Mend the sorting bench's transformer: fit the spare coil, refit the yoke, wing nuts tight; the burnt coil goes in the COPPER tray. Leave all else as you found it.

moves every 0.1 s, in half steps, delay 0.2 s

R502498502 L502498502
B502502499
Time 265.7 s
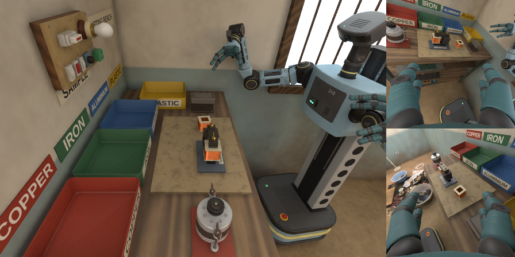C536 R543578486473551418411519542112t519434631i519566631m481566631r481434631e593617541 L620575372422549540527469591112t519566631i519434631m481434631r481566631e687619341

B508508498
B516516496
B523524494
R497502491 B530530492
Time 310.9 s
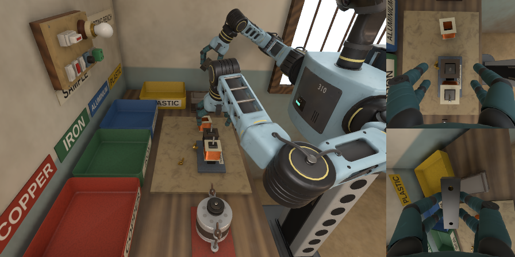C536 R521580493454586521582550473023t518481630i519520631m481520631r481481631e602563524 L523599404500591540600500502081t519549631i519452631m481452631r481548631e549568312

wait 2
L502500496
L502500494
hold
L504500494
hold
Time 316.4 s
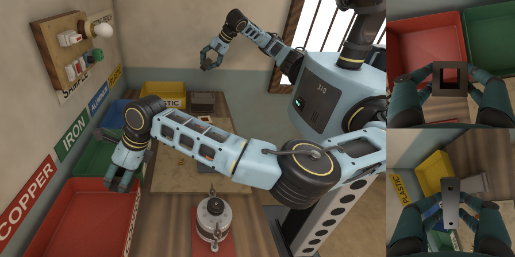C536 R521580493454586521582550473023t518481630i519520631m481520631r481481631e602563524 L456608342460592504511500599048t519531630i519467631m481467631r481531631e549566311

L496500492
hold
hold
hold
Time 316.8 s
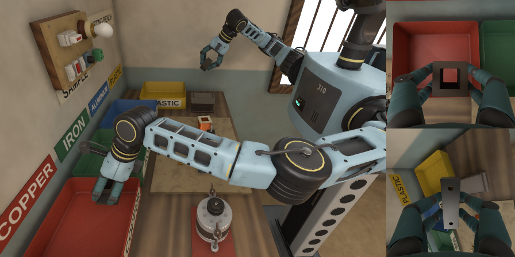C536 R521580493454586520582550473023t518481630i519520631m481520631r481481631e603563524 L451611337456590500500500600048t519531630i519467631m481467631r481531631e548567313

hold
hold
L506496500
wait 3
L504508498
L504524498
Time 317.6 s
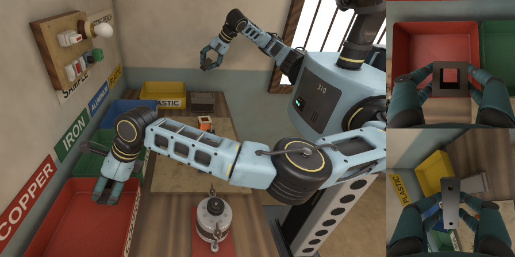C536 R521580493454586520582550473023t518481630i519520631m481520631r481481631e603563524 L451611337456590500500500600048t519531630i519467631m481467631r481531631e548567313

L504552498
L506572498502500500500
L506582496
L506582496
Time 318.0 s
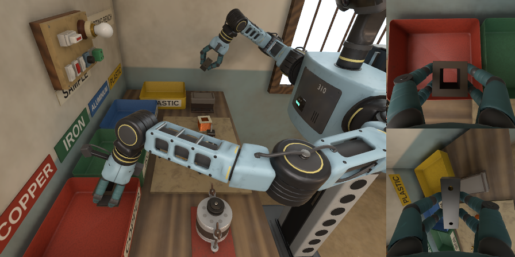C536 R521580493454586520582550473023t518481630i519520631m481520631r481481631e603563524 L451615337456590500500500600048t519531630i519467631m481467631r481531631e548568313

L506568496
L504550498
L504530500500500500500
L504516498
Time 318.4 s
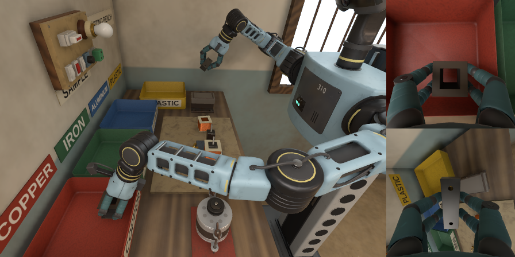C536 R521580493454586520582550473023t518481630i519520631m481520631r481481631e602563524 L451628337456590500500499600048t519531630i519467631m481467631r481531631e549574314

hold
hold
hold
hold
